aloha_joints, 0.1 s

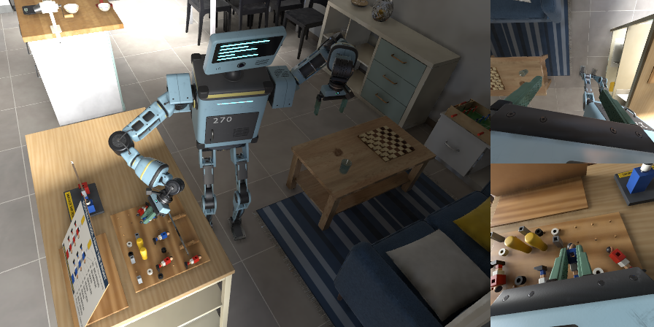R joints 66 60 -79 108 25 -102 -57, 436 -468 82, 22 -71 -67, -95 -30 1, 17. L joints 14 132 25 105 137 -97 28, 334 367 513, 0 0 -100, 0 -100 0, 110. Torso joints 489. Base. Camera 1423 -359 1403, -67 23 -71, 25 97 8
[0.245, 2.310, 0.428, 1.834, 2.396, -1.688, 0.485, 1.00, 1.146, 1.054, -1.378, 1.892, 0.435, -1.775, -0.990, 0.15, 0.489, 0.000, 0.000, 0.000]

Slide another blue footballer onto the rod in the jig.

[0.245, 2.309, 0.428, 1.835, 2.395, -1.688, 0.485, 1.00, 1.144, 1.290, -1.394, 2.132, 0.366, -1.645, -1.106, 0.00, 0.489, 0.000, 0.000, 0.000]
